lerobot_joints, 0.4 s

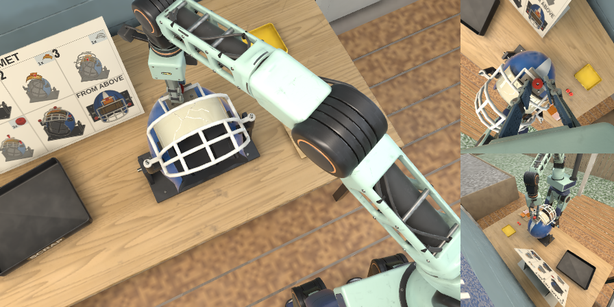R joints -35 53 -8 57 7 71 140, 582 341 1039, 0 1 -100, 93 -37 0, 32. Torso joints 434. Base. Camera 115 367 1976, 30 -9 -95, -29 -96 0
{"j1.pos": -35.2, "j2.pos": 52.7, "j3.pos": -7.7, "j4.pos": 56.5, "j5.pos": 6.8, "j6.pos": 71.1, "j7.pos": 139.9, "grip.pos": 23, "t1.pos": 433.5, "forward.pos": 0.0, "left.pos": 0.0, "turn_left.pos": 0.0}

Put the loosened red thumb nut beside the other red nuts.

{"j1.pos": -37.3, "j2.pos": 52.9, "j3.pos": -12.3, "j4.pos": 56.8, "j5.pos": 10.7, "j6.pos": 71.0, "j7.pos": 164.3, "grip.pos": 0, "t1.pos": 433.7, "forward.pos": 0.0, "left.pos": -0.2, "turn_left.pos": 0.0}
